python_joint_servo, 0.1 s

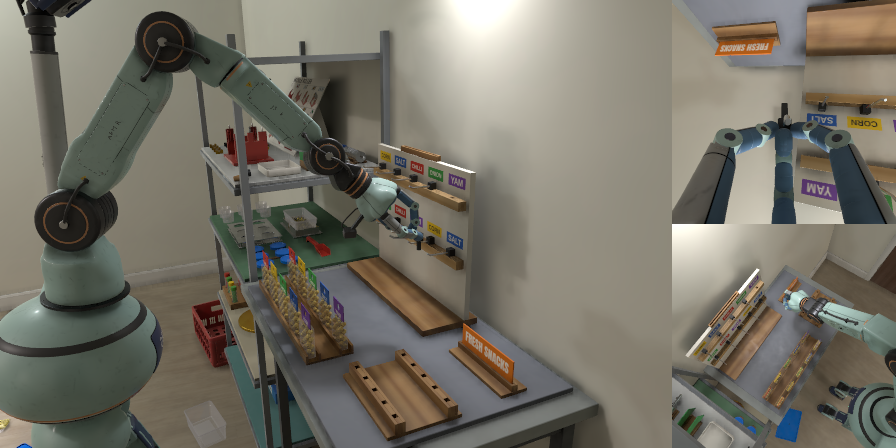R joints 17 25 106 -14 -4 -55, 631 -199 281, 71 -22 -66, 49 83 25, 10, tips 0 -15 147, 12 10 146, 8 -5 130. Torso joints 312. Base. Camera 102 -1073 636, 35 88 -31, 92 -38 -4
arm.servo_j([0.305, 0.428, 1.857, -0.244, -0.074, -0.965])
arm.gripper.move(0.010)
arm.move_thumb(0.000, -0.015, 0.147)
arm.move_index(0.012, 0.010, 0.146)
arm.move_middle(0.008, -0.005, 0.130)
torso.move(0.312)
base.move(0.000, 0.000, 0.000)

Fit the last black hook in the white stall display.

arm.servo_j([0.294, 0.426, 1.762, 0.205, 0.107, -1.401])
arm.gripper.move(0.000)
arm.move_thumb(0.000, -0.009, 0.144)
arm.move_index(0.007, 0.002, 0.143)
